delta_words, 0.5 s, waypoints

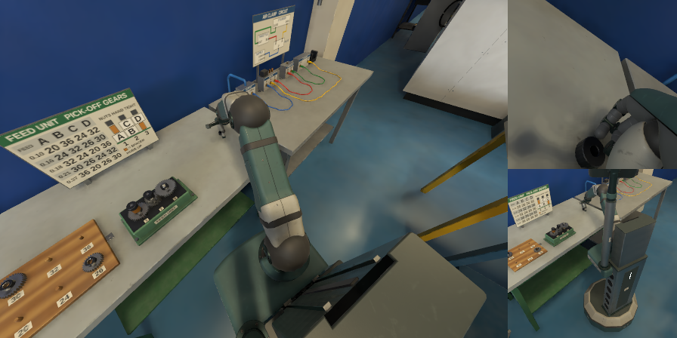R -181 622 751, 0 100 0, -37 0 93, 24, tips 16 20 106, 16 74 107, 7 44 74. Base. Camera 1462, 0 78 62, 100 0 0

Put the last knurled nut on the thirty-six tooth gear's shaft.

R right 0 cw 1 close 10t501505500i501491500m500500500 B500500500
